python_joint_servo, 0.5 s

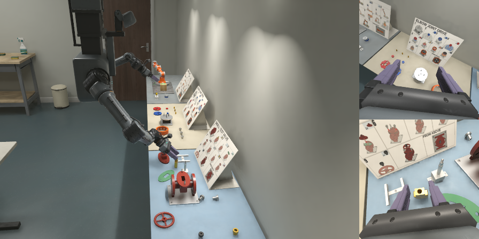R joints 46 39 -104 100 26 -70 -92, 493 -183 894, 73 -18 -66, -24 -97 0, 49. L joints -44 55 62 133 -68 -34 -72, 393 546 1209, 72 26 -64, 34 -94 0, 94. Torso joints 568. Base. Camera 283 -1692 1856, 13 90 -42, 99 -13 3
right.servo_j([0.799, 0.686, -1.813, 1.745, 0.447, -1.224, -1.614])
right.gripper.move(0.049)
left.servo_j([-0.763, 0.957, 1.090, 2.324, -1.190, -0.588, -1.262])
left.gripper.move(0.094)
torso.move(0.568)
base.move(0.000, 0.000, 0.000)

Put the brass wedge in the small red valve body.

right.servo_j([0.789, 0.671, -1.816, 1.710, 0.446, -1.205, -1.604])
right.gripper.move(0.009)
